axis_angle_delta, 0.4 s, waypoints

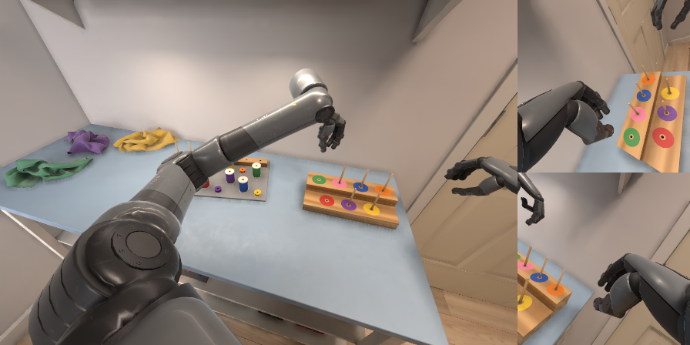R 758 -81 179, 23 44 -87, 71 53 46, 23, tips 17 27 123, 25 66 125, 6 66 125, -14 67 121. L 666 247 202, 4 -2 -100, -97 25 -4, 20, tips 17 -29 123, 25 -65 125, 6 -65 124, -13 -40 67. Base. Head 41 40. Camera 115 56 547, 58 50 -64, 66 -75 0

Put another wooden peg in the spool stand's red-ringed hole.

right position: 0.0 0.0 0.0; rotation: -0.87 -0.22 -0.45 0.1; gripper: 2.3; thumb: 0.0 0.0 0.0; index: 0.0 0.0 0.0; middle: 0.0 0.0 0.0; ring: -0.1 0.0 0.0
left position: -5.5 14.1 -0.2; rotation: 0.02 0.11 0.99 12.0; gripper: 2.0; thumb: 0.0 0.0 0.0; index: 0.0 0.1 0.0; middle: 0.0 0.0 0.0; ring: 0.0 0.0 0.0
base: 0.0 0.0 0.0
head: -0.1 0.0
